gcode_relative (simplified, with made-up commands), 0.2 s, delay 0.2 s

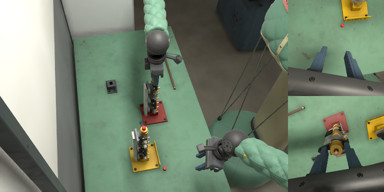R 659 -3 1033, 0 -1 -100, 12 99 0, 37. L 565 349 940, 39 -15 -91, -35 -94 0, 40. Base. Camera 856 728 1981, -12 -56 -82, -98 20 0

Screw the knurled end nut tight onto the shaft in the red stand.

T1 G91 G1 X0.0 Y-0.5 Z0.5 A0.0 B-0.1 C24.0 S36.7
